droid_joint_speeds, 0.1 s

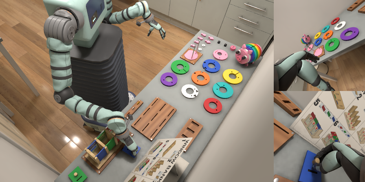R joints -2 31 9 91 30 -70 55, 395 -502 26, 0 0 -100, 79 -62 0, 8, tips 12 28 104, 19 49 106, 4 50 104. L joints -8 6 -8 135 33 -106 41, 342 216 139, 0 0 -100, -100 0 0, 81, tips 13 10 103, 18 -89 104, 3 -90 105. Torso joints 341. Base. Camera 535 -814 1023, -18 54 -82, 96 28 -3

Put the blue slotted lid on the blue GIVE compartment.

[0.00, 0.00, 0.01, 0.04, 0.02, -0.05, 0.01, 1.00, 0.000, 0.000, 0.000, 0.000, 0.000, 0.000, 0.000, 0.000, 0.000, 0.00, 0.00, 0.00, 0.00, 0.00, 0.00, 0.00, 0.00, 0.000, 0.000, 0.000, 0.000, 0.000, 0.000, 0.000, 0.000, 0.000, 0.000, 0.000, 0.000, 0.00]
